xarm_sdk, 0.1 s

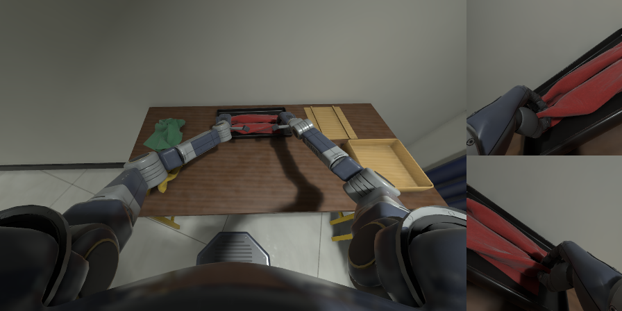R 708 -251 35, 31 7 -95, 95 4 31, 1, tips 16 42 123, 21 58 126, 4 58 125, -13 52 122, -27 55 109. L 695 28 36, 32 -3 -95, -95 -4 -32, 3, tips 16 -41 123, 21 -58 125, 4 -59 124, -12 -55 121, -28 -57 109. Base. Head 0 57. Camera 105 -1 673, 54 0 -84, 0 -100 0
right.set_servo_cartesian([708.2, -251.5, 35.2, 161.7, -3.0, 93.4])
right.set_gripper_position(11)
right.move_thumb(16.0, 41.6, 122.8)
right.move_index(20.9, 57.6, 125.6)
right.move_middle(4.3, 58.1, 125.0)
right.move_ring(-12.6, 52.2, 121.7)
right.move_little(-27.3, 54.9, 109.3)
left.set_servo_cartesian([694.7, 28.3, 35.5, -161.5, -2.5, -88.3])
left.set_gripper_position(28)
left.move_thumb(15.6, -40.6, 122.5)
left.move_index(20.8, -58.5, 125.0)
left.move_middle(4.3, -59.1, 124.3)
left.move_ring(-12.3, -55.1, 121.4)
left.move_little(-27.8, -57.1, 109.4)
base.move(0.0, 0.0, 0.0)
head.move(0.1, 57.2)

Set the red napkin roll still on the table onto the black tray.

right.set_servo_cartesian([705.4, -251.3, 33.2, 161.7, -2.9, 93.5])
right.set_gripper_position(0)
right.move_thumb(16.7, 49.5, 119.8)
right.move_index(20.5, 50.8, 123.4)
right.move_middle(4.4, 54.8, 123.7)
right.move_little(-27.4, 54.8, 109.3)
left.set_servo_cartesian([691.8, 28.5, 32.7, -161.5, -2.6, -88.4])
left.set_gripper_position(0)
left.move_thumb(16.7, -47.3, 120.5)
left.move_index(20.4, -52.5, 123.1)
left.move_middle(4.3, -57.1, 123.6)
left.move_ring(-12.3, -55.3, 121.4)
left.move_little(-27.4, -57.5, 109.4)
base.move(0.1, 0.0, 0.0)
